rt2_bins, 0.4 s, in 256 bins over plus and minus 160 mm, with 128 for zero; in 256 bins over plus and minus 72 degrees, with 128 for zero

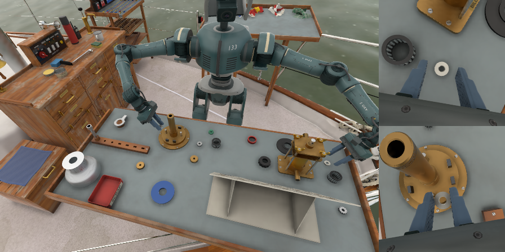R 466 -233 1001, 0 50 -87, 100 1 0, 24. L 432 586 939, 17 -47 -87, -94 -34 0, 44. Base. Camera 1048 118 1724, -63 -21 -75, -26 96 -5

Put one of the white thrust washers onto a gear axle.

0 110 132 106 128 128 127 216 128 128 128 128 128 128 152 128 128 128
